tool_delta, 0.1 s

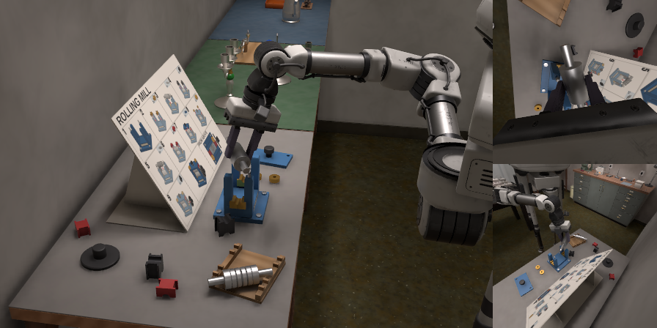R -10 601 1118, -30 95 -7, -91 -30 -29, 38. Base. Camera 788, 1 49 87, 100 -1 0

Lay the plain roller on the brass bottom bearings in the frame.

R474491499497494518462 B500500500
